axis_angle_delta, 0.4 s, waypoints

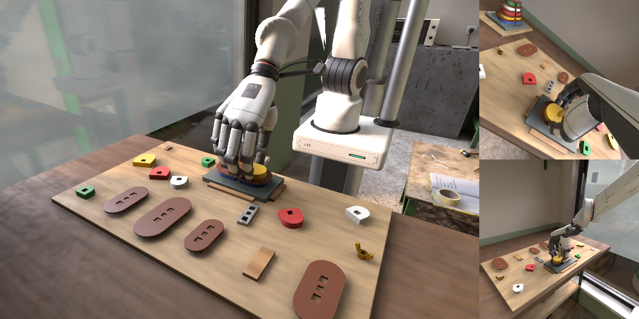R 548 -72 65, 0 0 -100, 100 1 0, 45, tips 22 34 176, 30 100 178, 6 100 178, -18 94 173, -39 98 155. Base. Camera 1054 184 380, -77 -44 -47, -51 86 1

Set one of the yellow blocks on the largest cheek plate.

position: 0.0 0.0 0.0; gripper: 5.0; thumb: 0.0 -0.3 0.0; index: 0.0 0.3 0.0; middle: 0.0 0.3 0.0; ring: 0.0 0.4 0.0; little: 0.0 0.4 0.0
base: 0.0 0.0 0.0
